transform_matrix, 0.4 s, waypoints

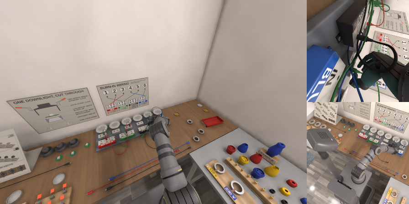R 697 -173 60, 77 -34 -55, 45 89 9, 10, tips 14 23 90, 15 55 91, 6 37 60. Base. Camera 21 121 756, 75 -34 -57, -42 -91 0
matrix: -0.454 0.455 0.766 0.697 0.317 0.886 -0.338 -0.173 -0.832 0.090 -0.547 0.060; gripper: 0.010; thumb: 0.014 0.023 0.090; index: 0.015 0.055 0.091; middle: 0.006 0.037 0.060
base: 0.000 0.000 0.000

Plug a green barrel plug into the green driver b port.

matrix: -0.565 0.357 0.744 0.646 0.261 0.933 -0.249 -0.117 -0.782 0.053 -0.620 0.151; gripper: 0.011; thumb: 0.015 0.023 0.091; index: 0.015 0.056 0.091; middle: 0.006 0.037 0.062
